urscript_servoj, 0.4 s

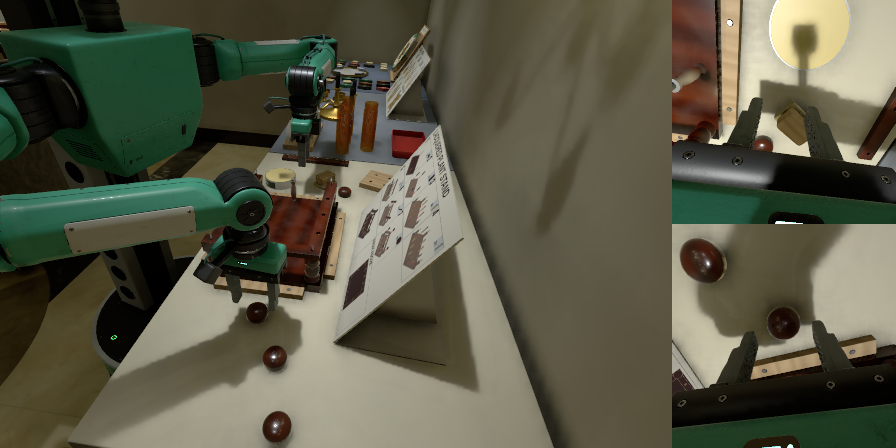R joints 89 52 -95 104 -92 84 -47, 579 -272 46, 0 0 -100, -99 -17 0, 58. L joints 93 52 -92 128 91 -89 -88, 444 195 96, 1 0 -100, -27 96 -1, 45. Torso joints 537. Base. Camera 844 -610 514, -28 76 -58, 93 37 5
servoj([1.5601, 0.9035, -1.6606, 1.8135, -1.6024, 1.4705, -0.8265]) # right
rq_move(120) # right
servoj([1.6192, 0.9026, -1.5981, 2.2408, 1.5912, -1.5539, -1.5349]) # left
rq_move(150) # left
set_torso([0.537])
set_base([0.000, 0.000, 0.0000])

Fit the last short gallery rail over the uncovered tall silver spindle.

servoj([1.5630, 0.9034, -1.6594, 1.8134, -1.5999, 1.4741, -0.8269]) # right
servoj([1.5848, 1.1744, -1.6220, 2.3039, 1.5514, -1.5368, -1.7522]) # left
set_torso([0.534])
set_base([0.000, 0.000, 0.0001])
